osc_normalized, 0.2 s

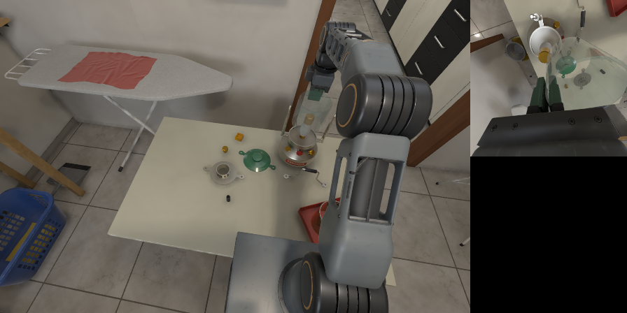R 617 3 331, -1 0 -100, -100 10 1, 6. Base. Camera 11 177 812, 56 8 -83, 15 -99 0

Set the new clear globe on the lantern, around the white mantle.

[0.162, -0.059, -0.042, 0.003, -0.005, 0.013, 0.93, 0.000, 0.000, 0.000]
